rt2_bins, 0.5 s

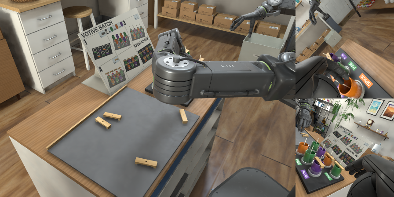R 520 -256 187, -3 44 -90, 59 73 34, 81, tips 13 -10 103, 18 89 104, 3 90 105, -11 90 102, -24 88 86. L 443 207 146, 1 0 -100, -23 97 0, 42, tips 12 -12 105, 19 -66 105, 5 -67 105, -8 -34 55, -18 -33 50. Base. Camera -129 807 662, 63 -46 -62, -59 -81 1

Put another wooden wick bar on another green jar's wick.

0 128 128 128 128 128 128 0 128 128 128 128 128 128 128 128 128 128 128 128 128 128 128 96 152 113 127 129 59 121 128 128 128 128 128 128 128 128 128 128 128 128 128 128 128 128 128 128
